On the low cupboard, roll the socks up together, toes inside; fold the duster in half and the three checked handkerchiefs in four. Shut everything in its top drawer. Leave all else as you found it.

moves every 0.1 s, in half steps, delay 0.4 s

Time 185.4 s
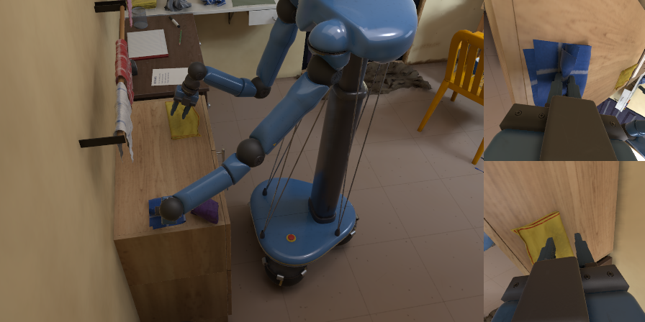C545 R433807624459591492410458492040e522793656 L434829511478578559494439579013e510762521

L505504472470498488500
L505504472472498488500
L505502472474498487500
L505496474477498492500
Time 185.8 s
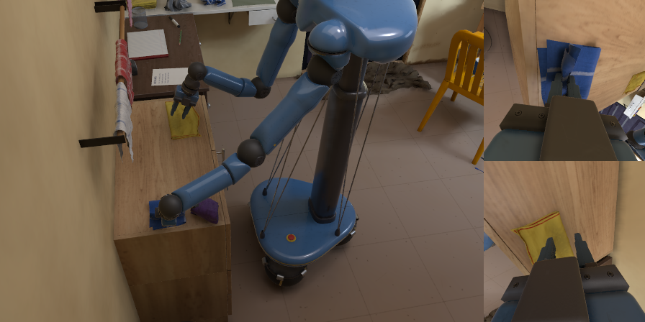C545 R433807624459591492410458492040e522793656 L435830505482586547490451586013e510763521

L504490476478498496500
L505476483482498497500
L503458493488500498500
L508458512488500500500
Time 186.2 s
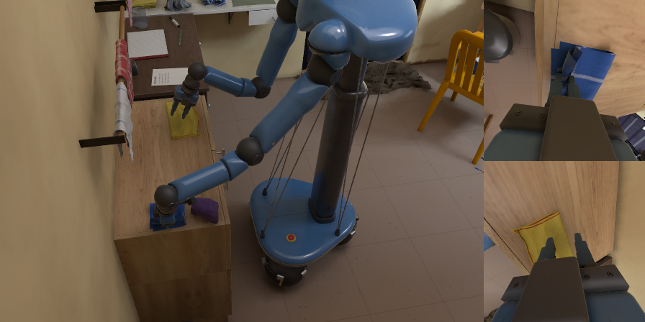C545 R433807624459591492410458492040e522793656 L436831500489595530485469594013e510765524

L513466527485498503500
L516470536485498503500
L515470538485500503500
L516470534485500505500
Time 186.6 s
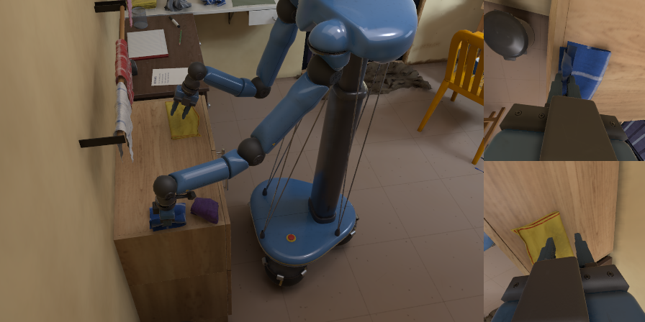C545 R433807624459591492410458492040e522793656 L437826496491598517484482597013e511767527

L516472532485498503500
L510482520491498502500
L503494507
hold
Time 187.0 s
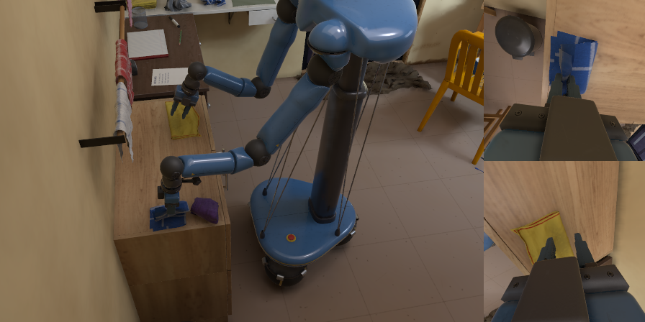C545 R433807624459591492410458492040e522793656 L439818503488599505483493598013e516776535

hold
hold
hold
L496506501506502501495
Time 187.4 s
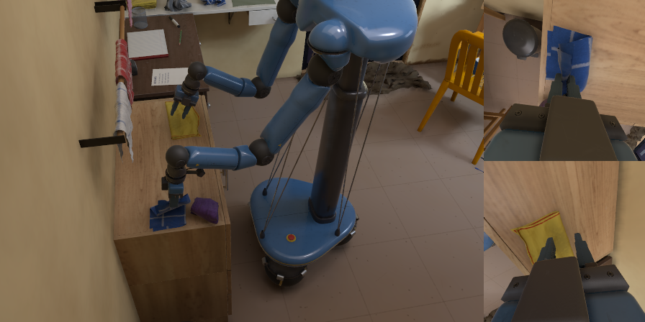C545 R433807624459591492410458492040e522793656 L442814507486599498482500598013e520780540

L489512502514502503500
L488514500517502505500
L488516498519502506497
L488518500523504508500
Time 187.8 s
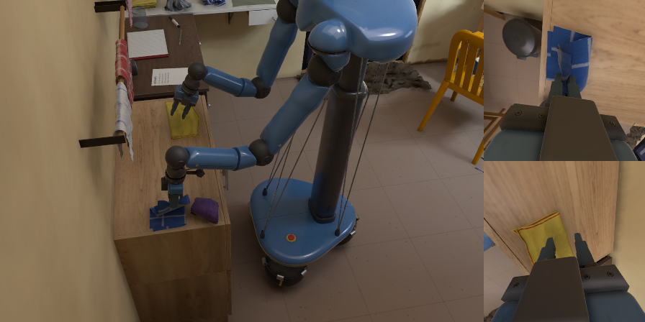C545 R433807624459591492410458492040e522793656 L442814507486599498482499598013e520780539

L486518497525504509500
L486518497527504509500
L489518496527506509497
L493520495525506509500
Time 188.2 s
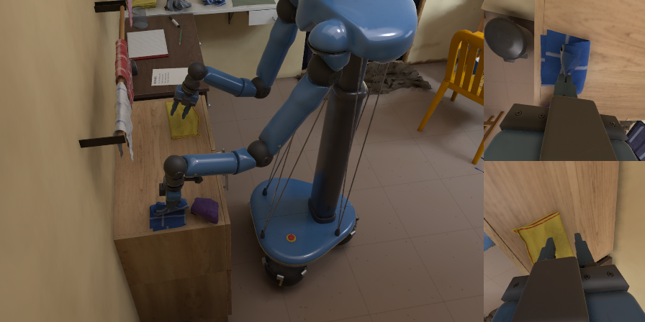C545 R433807624459591492410458492040e522793656 L439818507482598513485484598002e519778536

L493518495523504508500
L497518495521504506500
L497516495521504506500
L499516494521504506500
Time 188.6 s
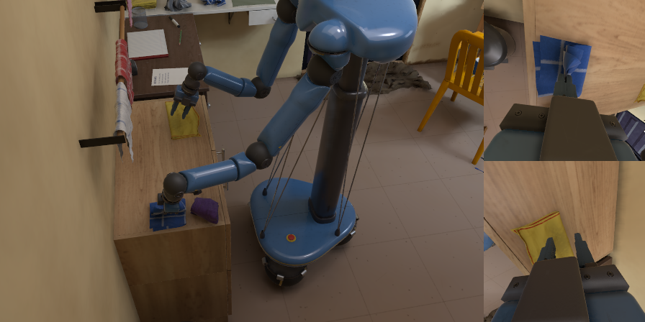C545 R433807624459591492410458492040e522793656 L436822507477592533490464593002e518775530

L499516494520504504500
hold
hold
L502500500500500500500
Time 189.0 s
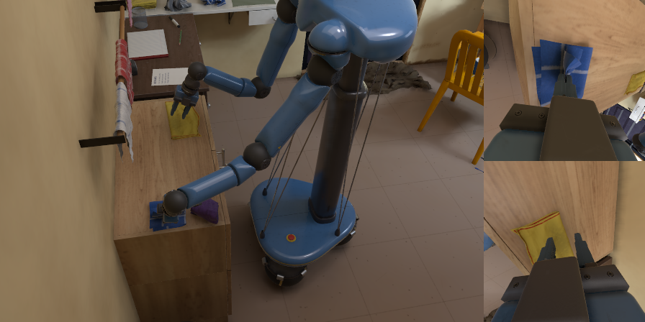C545 R433807624459591492410458492040e522793656 L435827505474583549495449586002e516770524

hold
L500498500
hold
hold
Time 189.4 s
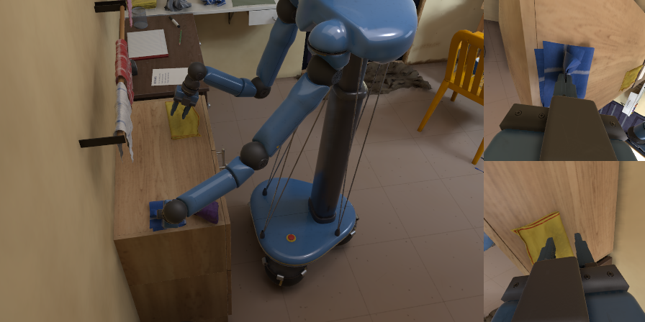C545 R433807624459591492410458492040e522793656 L435828505473580554497443582002e513765520

L500500500489498492512
L502500498477496483524
L503500496470496484500
L501500494469494490536
L502500490469496494500
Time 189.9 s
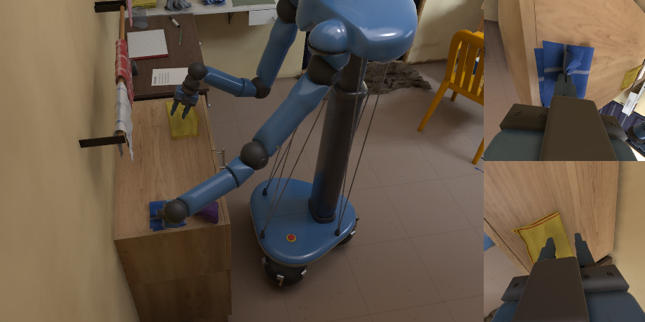C545 R433807624459591492410458492040e522793656 L435828505473579555497443582002e513765520

L505502487471496494500
L503500486472496495500
L502500488472496495500
L502500488476496496500
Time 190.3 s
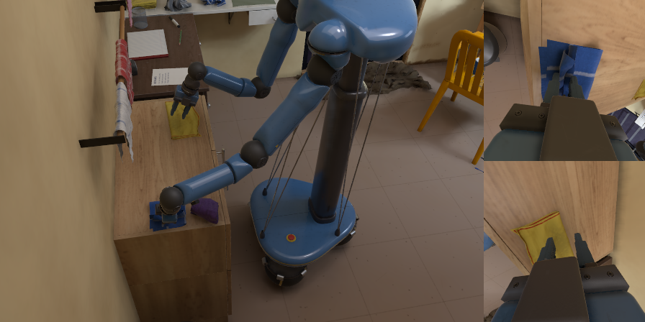C545 R433807624459591492410458492040e522793656 L435828504480591536489461591029e514769526

L502498490482498497500
L502490490486498499500
L502484490490498498500
L501472496492500499500
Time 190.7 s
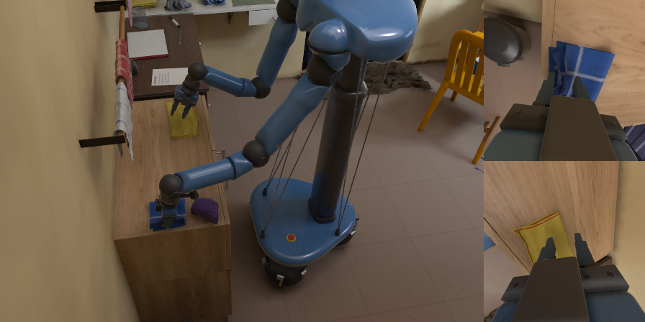C545 R433807624459591492410458492040e522793656 L436829501484598515485483597038e515773531

L501460504494500499500
L511452516
L519450520
L514468513
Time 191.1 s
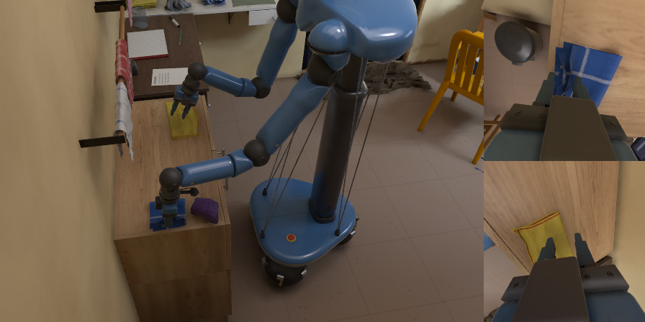C545 R433807624459591492410458492040e522793656 L436827499485599504483494598038e516775533

L505488505
hold
hold
hold
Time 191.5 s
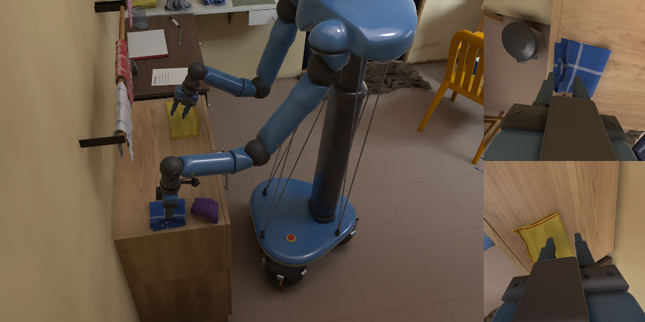C545 R433807624459591492410458492040e522793656 L438817501485599501483497598038e517776535

R502494500 L500494500
R502484500e502484500 L500484500e500484500
R500472500e502470500 L500472500e502470500
R500464500e502462500 L502464500e502462500
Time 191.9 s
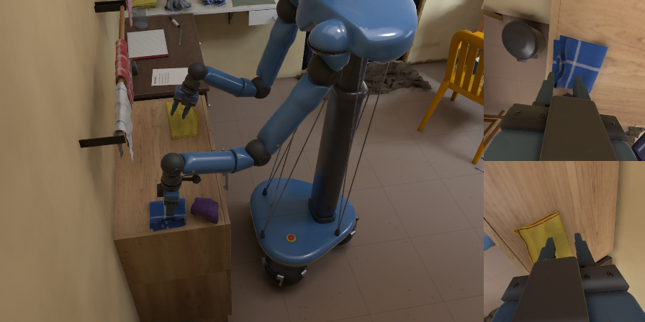C545 R433807624459591492410458492040e522793656 L439815502486599501483497598038e517776536

R502456500e500460500 L502456500e500460500
R500446500e496458497 L500446500e498458500
R500452500e496458499 L500452500e498460500
R500460500e500460500 L500460500e500460500
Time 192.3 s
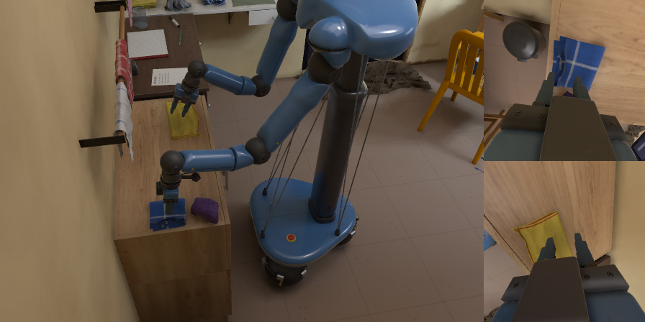C545 R433804624459591492410458492040e522789656 L438812502486599501483496598038e517773536

R500462500e502460500 L500462500e500460500
R500458500e502460500 L500458500e500460500
R502458500e500460500 L502458500e500460500
R502460500e502460500 L502460500e502460500
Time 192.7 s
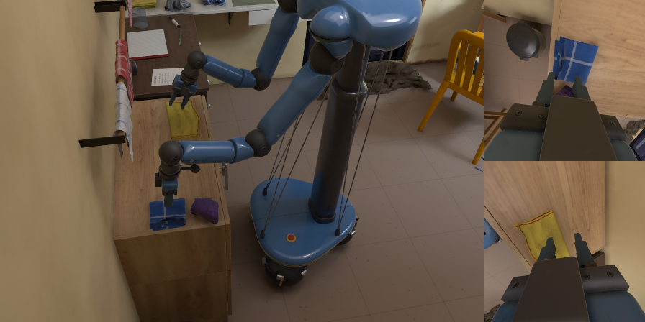C545 R433793624458591492410458492040e521780656 L439801502486599501483497598038e516764535

R500460500e502460500 L500460500e500460500
R500458500e500460500 L500458500e500460500
R500462500e502460500 L500462500e500460500
R500460500e502460500 L500460500e500460500
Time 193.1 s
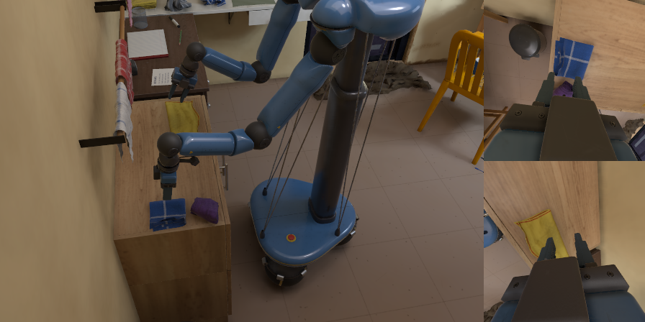C545 R433784624459591492410458492040e521771656 L439792502486599501483496598038e516755535

R500458500e500460500 L500458500e500460500
R500460500e502460500 L500460500e500460500
R502460500e502460500 L502458500e500460500
R502460500e502460500 L502460500e502460500
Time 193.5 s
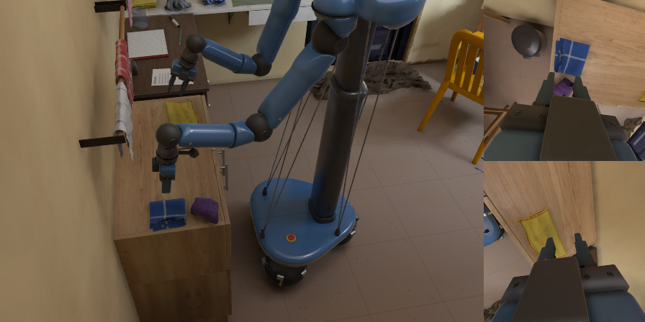C545 R433776624459591492410458492040e521762656 L439785502486599501483496598038e516746535

R500458500e502460500 L500460500e500460500
R500462500e502460500 L500462500e500460500
R500470500e506462503 L500468500e502462500
R500480500e506472503 L500480500e504472501
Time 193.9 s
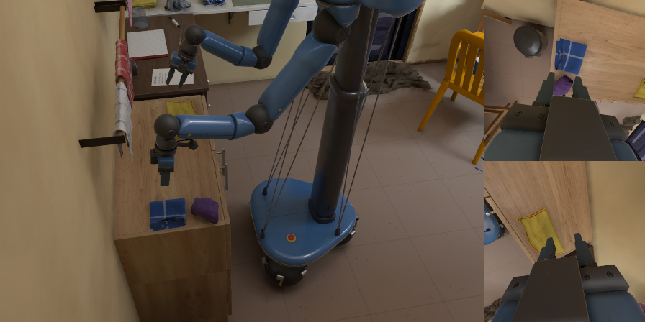C545 R433766624459591492410458492040e521753656 L439775502486599501483496598038e516737535

hold
hold
hold
hold
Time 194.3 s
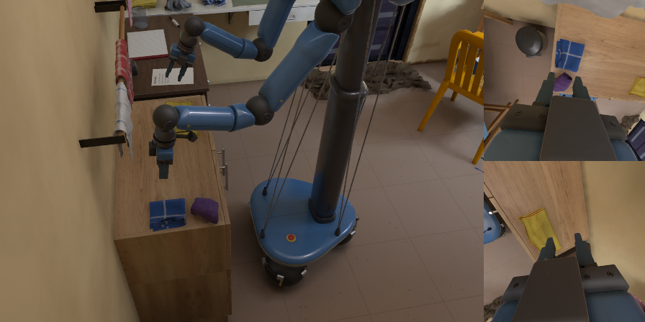C545 R433759624459591492410458492040e522744656 L439767502486599501483496598038e517728536

hold
R500486500501498504500 L510476522495512507503
R500472498500496510500 L516456546488524512500
R500468498500496510500 L518450554485530513500
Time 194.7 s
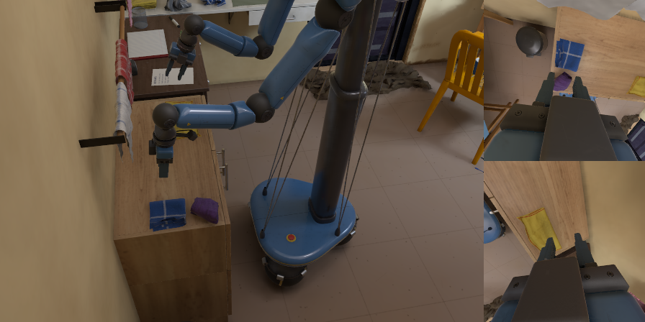C545 R433758624459591492410458492040e522743656 L439766502486599501483496598038e517726536

R500468498500496510500 L518448554487530514500
R498468498500496510500 L517452552487530514500
R499470496500496510500 L511456549488530512500
R497470493500496510500 L507456548488528512500
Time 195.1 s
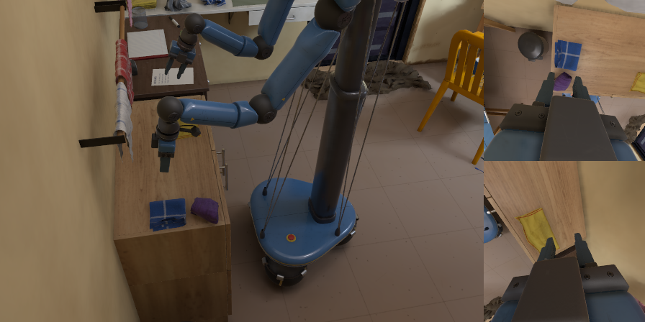C545 R433756623457590492411456491040e522743656 L440763505482598499489499599038e520730539

R497470493500496510500 L506458546487528514500
R499468496500498510500 L503458547485530513500
R501468496500498510500 L499460547485530513500
R499468494500498508500 L495460546486528510500
